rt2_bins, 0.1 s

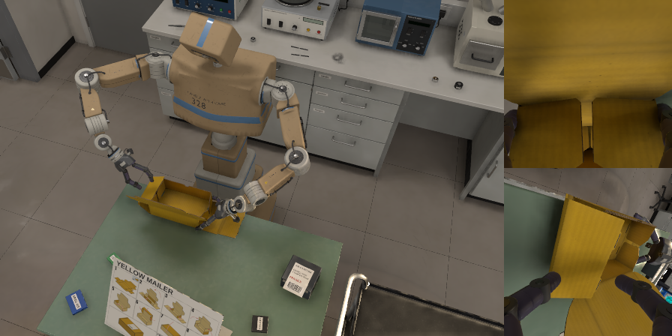R 454 -172 979, 11 70 -71, -27 71 65, 58, tips 0 -38 146, 0 37 146. L 450 86 877, 1 -75 -66, 100 1 0, 126, tips 0 78 144, 0 -79 143. Base. Camera 1348 584 2506, -58 -19 -79, -32 95 1

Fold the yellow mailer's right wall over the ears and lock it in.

0 126 118 120 141 134 126 138 128 128 128 128 128 128 128 128 128 128 128 128 2 128 129 128 128 129 128 128 128 128
